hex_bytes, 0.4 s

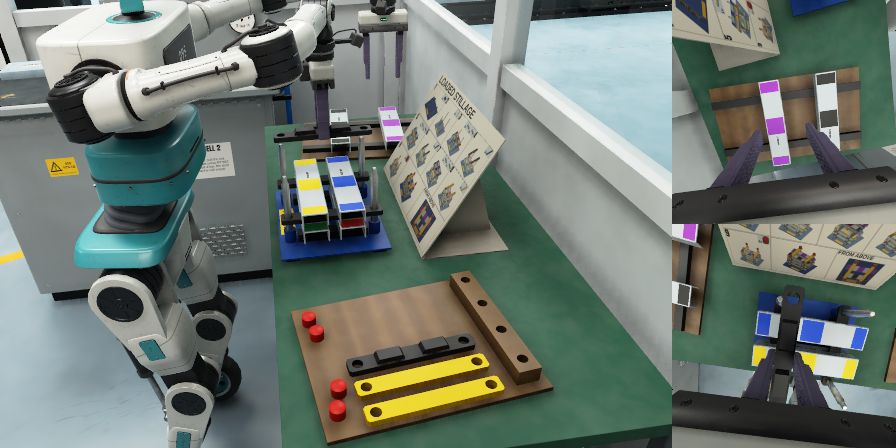R -50 510 1175, 0 100 0, 14 0 -99, 29. L 111 502 1538, 0 100 0, -100 0 -2, 72. Base. Camera 1539, -2 55 84, 100 4 0

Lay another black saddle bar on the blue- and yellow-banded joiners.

7E071A87B812810801FF98008008008008008006F4800800800
